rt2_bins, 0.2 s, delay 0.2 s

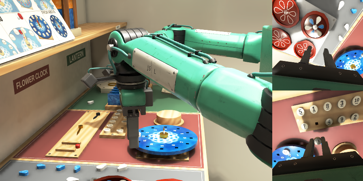R 571 -6 65, 0 -1 -100, 0 -100 1, 21. L 508 352 137, 0 0 -100, 28 -96 0, 36. Base. Camera 381 1021 435, 17 -95 -26, -99 -16 -3

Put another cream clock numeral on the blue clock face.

0 118 165 130 128 128 128 255 128 128 128 128 128 128 171 128 128 128
